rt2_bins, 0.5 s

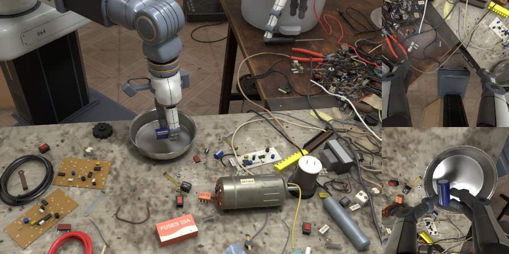R 598 -182 67, 8 2 -100, -80 60 -5, 18, tips 0 -20 145, 12 16 147, -12 15 145. L 664 152 206, 0 0 -100, 0 -100 0, 126, tips 0 75 145, 12 -74 147, -12 -74 147. Camera 970 -624 617, -43 59 -69, 79 61 4

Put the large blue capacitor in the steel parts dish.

0 126 126 106 128 128 128 249 128 128 128 128 129 128 128 128 128 128 128 128 128 128 128 0 128 128 128 128 128 128 128 128 128
